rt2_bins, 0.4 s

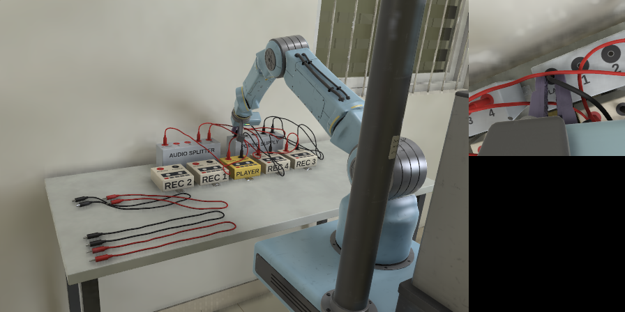R 823 -110 113, 62 -15 -77, -21 -98 1, 9. Base. Camera -408 621 519, 81 -48 -33, -50 -87 5

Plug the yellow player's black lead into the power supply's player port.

0 128 128 128 128 128 128 182 128 128 128
